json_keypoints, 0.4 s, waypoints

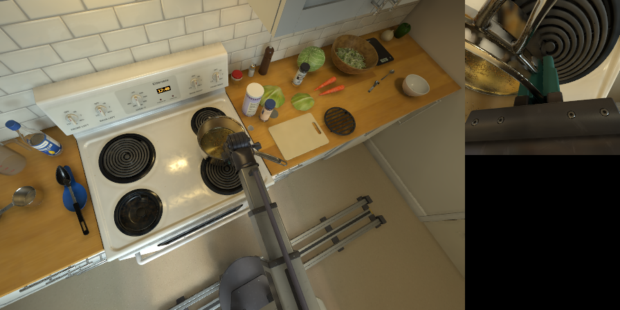R 689 -81 100, 3 0 -100, -100 -3 -3, 7. Base. Camera 440 136 937, 29 -25 -92, -42 -90 11
{"arm": {"points": [685.5, -81.4, 219.5, 702.3, -81.0, 100.0, 675.5, -81.9, 99.2]}, "base": [0.0, 0.0, 0.000]}

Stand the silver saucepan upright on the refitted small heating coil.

{"arm": {"points": [789.1, -90.7, 220.3, 807.0, -90.6, 101.2, 786.7, -91.3, 99.8]}}
